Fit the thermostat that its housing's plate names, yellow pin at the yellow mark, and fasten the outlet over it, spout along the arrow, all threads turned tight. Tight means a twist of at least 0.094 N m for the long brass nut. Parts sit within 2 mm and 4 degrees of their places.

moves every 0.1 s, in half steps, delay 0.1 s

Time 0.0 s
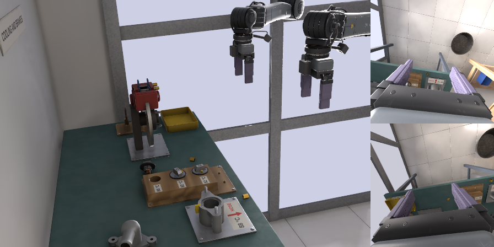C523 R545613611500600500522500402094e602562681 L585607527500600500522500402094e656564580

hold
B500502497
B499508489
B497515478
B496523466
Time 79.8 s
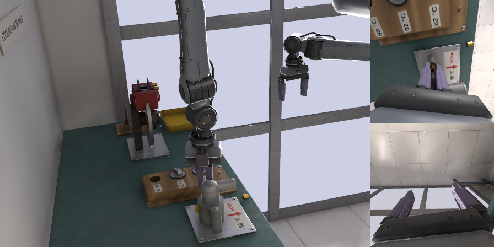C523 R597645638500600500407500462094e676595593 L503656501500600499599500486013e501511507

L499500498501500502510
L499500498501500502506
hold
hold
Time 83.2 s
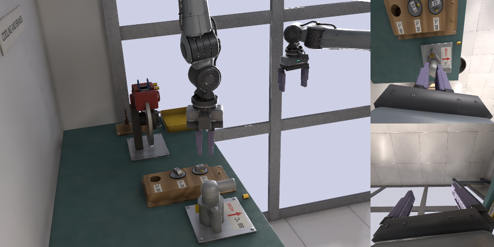C523 R597635638500600500407500462094e676584594 L505630502494600499600506499019e500487516

L543542518509426535512
L546544519514422540500
L547544521518422540504
L544542520524428539500
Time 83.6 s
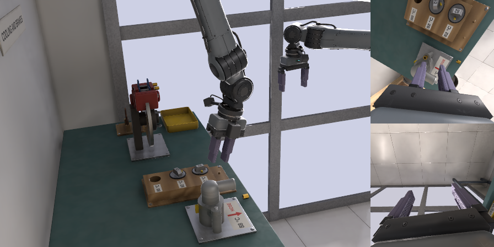C523 R597635638500600500407500462094e676584594 L514640506470595496582528551032e501502506

L541540519529432540500
L540538515530438537504
L535534515529448535500
L533530514530454533503e601634465
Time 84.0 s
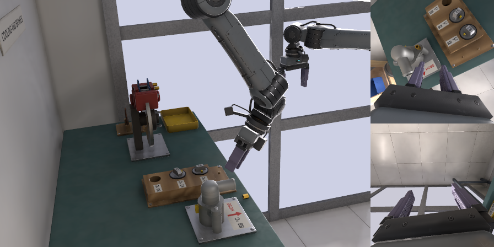C523 R597635638500600500407500462094e676584594 L524649510447585492534529589040e512530495

L526526510525462526500e603604466
L521522508520474520500e607570454
L512518508517482519500e612546443
L510514502515482518500e612536452
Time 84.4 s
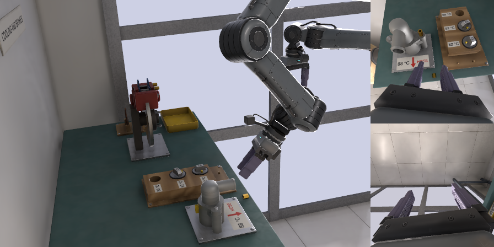C523 R597635638500600500407500462094e676584594 L531655513435575490501514599043e534552486

L510516502514484516500e598530469
L509520505513486514500e582530487
L508522503511490510500e562524496
L505516502505496506500e539512498
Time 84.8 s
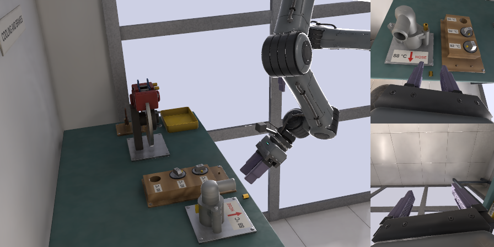C523 R597635638500600500407500462094e676584594 L533659514428568488487503599043e555560479

L500508500e519504498
L498502501500500500500
hold
hold
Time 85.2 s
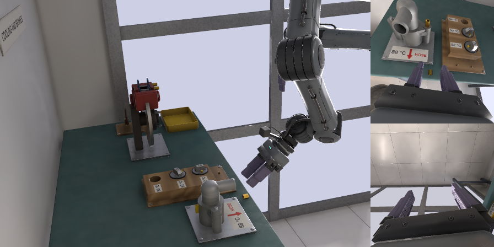C523 R597635638500600500407500462094e676584594 L534661514426567488484500599043e561562479

hold
hold
L500504500500494500496
L498508501500490500488e522508501
L496518502500488500500e536514501
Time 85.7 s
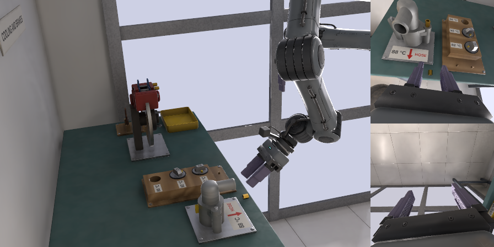C523 R597635638500600500407500462094e676584594 L534661514427567487483500598043e561562479

L495530498500486500484e539518509
L493540499e526520514
L493542499500498500490e515518518
L493536499
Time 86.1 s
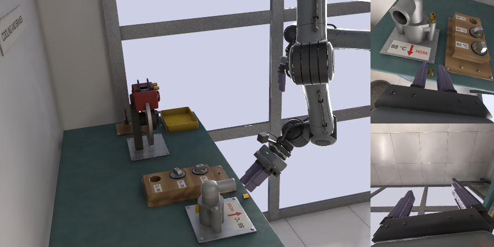C523 R597635638500600500407500462094e676584594 L532668514428567481475500597027e568566481

L496526500
L497516499
hold
L500502500
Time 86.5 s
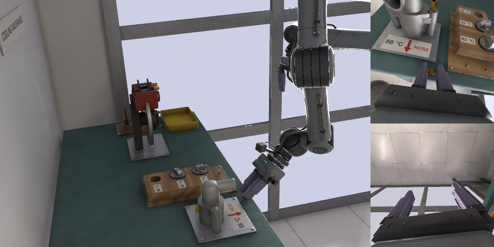C523 R597635638500600500407500462094e676584594 L531674514428566481475500597025e570568484

L498502501500500500484
hold
hold
hold
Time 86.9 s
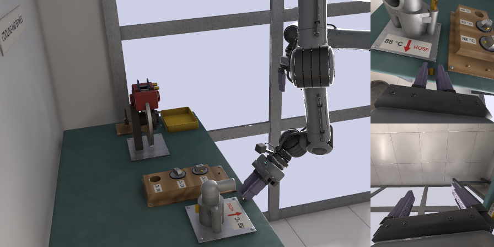C523 R597635638500600500407500462094e676584594 L531674514428566481475500597023e570568484

hold
hold
L500498500500500500494
hold
L500500500
